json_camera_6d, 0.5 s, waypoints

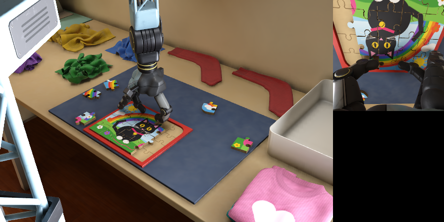R -54 13 1272, 2 81 59, -74 -38 55, 48, tips 0 -37 158, 30 112 168, 0 34 161, -30 113 166. Camera 1520, -4 -82 -56
{"arm": {"position": [-0.054, 0.013, 1.272], "rotation": [-0.673, 0.448, -0.588, -0.739, -0.382, 0.555], "gripper": 0.048, "thumb": [0.000, -0.037, 0.158], "index": [0.030, 0.112, 0.168], "middle": [0.000, 0.034, 0.161], "ring": [-0.030, 0.113, 0.166]}}

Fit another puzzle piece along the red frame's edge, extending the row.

{"arm": {"position": [-0.125, -0.061, 1.349], "rotation": [-0.255, 0.559, -0.789, -0.967, -0.133, 0.219], "gripper": 0.048, "thumb": [0.000, -0.036, 0.158], "index": [0.030, 0.122, 0.160], "middle": [0.000, 0.034, 0.160], "ring": [-0.030, 0.124, 0.157]}}
